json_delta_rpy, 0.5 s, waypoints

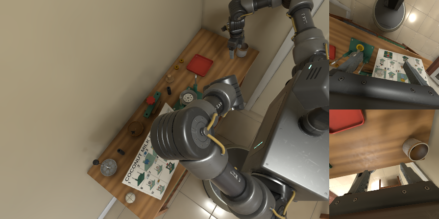R 398 -518 990, -20 2 -98, -8 -100 0, 84. L 325 25 1207, 0 0 -100, -10 100 0, 110. Base. Camera 256 344 1993, 30 -30 -91, -86 -50 -11

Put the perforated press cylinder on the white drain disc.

{"right": {"position": {"x": -17.3, "y": -116.6, "z": -31.2}, "rotation": {"roll": 0.2, "pitch": 3.4, "yaw": 10.1}}, "left": {"position": {"x": 0.4, "y": 0.0, "z": -0.1}}}
